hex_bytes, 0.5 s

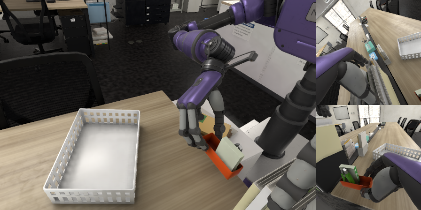R 207 495 425, 28 79 -55, -89 0 -45, 44, tips 26 44 217, 41 114 219, 10 115 219, -17 73 99, -38 73 90. L 250 217 149, 0 100 0, 83 0 56, 168, tips 26 19 216, 37 -182 218, 7 -183 219, -22 -184 213, -49 -181 180. Camera 589, 4 63 77, 100 -6 0

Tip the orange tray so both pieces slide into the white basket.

8038417A3800800800D358008008008008008008008008007F38217E7800800800800800800800800800000800800800800800800800800800800800800800800800
